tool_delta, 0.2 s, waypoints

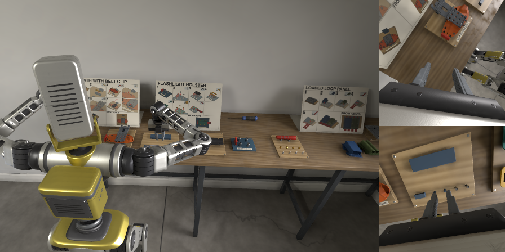R -133 847 1007, 0 100 8, 100 0 -1, 22. L -591 771 1009, 40 91 14, 33 0 -94, 54. Base. Camera 916, 2 60 80, 100 -4 0

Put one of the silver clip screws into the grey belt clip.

R488537508500496500500 B500500500
